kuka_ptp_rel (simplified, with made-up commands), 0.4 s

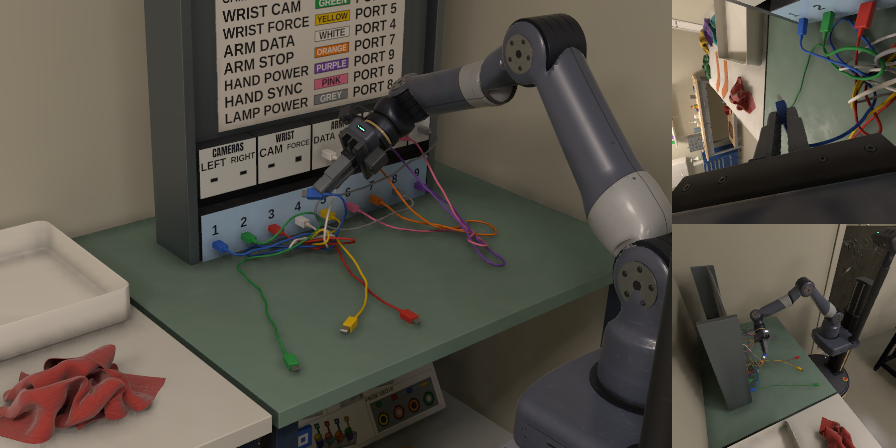R joints 6 53 59 56 78 -44, 649 119 152, 8 81 -58, 38 -56 -73, 11. Torso joints 437. Base. Camera -599 1120 795, 71 -58 -40, -63 -78 2

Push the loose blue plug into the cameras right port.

PTP_REL {A1 -0.93, A2 -0.12, A3 9.22, A4 24.83, A5 -9.32, A6 3.62}
GRIP(0.0)
